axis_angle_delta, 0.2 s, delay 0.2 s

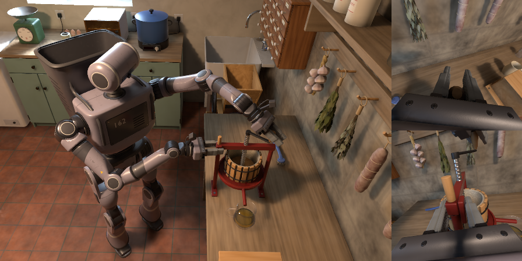R 536 204 299, 58 81 -7, 81 -58 0, 36. L 749 313 421, 83 20 -52, 23 -97 -1, 28. Camera 1098 -531 1195, -52 54 -66, 70 71 3

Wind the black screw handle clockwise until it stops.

right position: 0.1 0.1 0.0; rotation: -0.13 -0.32 0.94 0.5; gripper: 0.0
left position: 0.0 -0.8 0.1; rotation: -0.80 -0.11 -0.59 0.3; gripper: 2.3
